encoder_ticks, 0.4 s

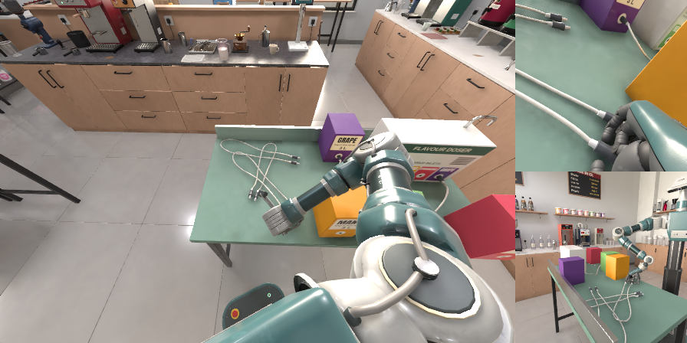R joints 66 52 -124 122 -152 93 -4, 342 -257 -2, 17 4 -99, 17 -98 -1, 13, tips 17 27 107, 17 67 108, 6 43 73, -10 40 66, -21 39 60. Torso joints 834. Base. Camera 120 -34 688, 56 -24 -79, -40 -92 0
2797,2643,632,3432,317,3101,2005,13,17,27,107,17,67,108,6,43,73,-10,40,66,-21,39,60,834,0,0,2048

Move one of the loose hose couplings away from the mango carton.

2793,2641,631,3429,315,3098,2007,9,18,31,105,18,63,106,6,44,73,-10,40,64,-21,39,59,834,0,0,2048
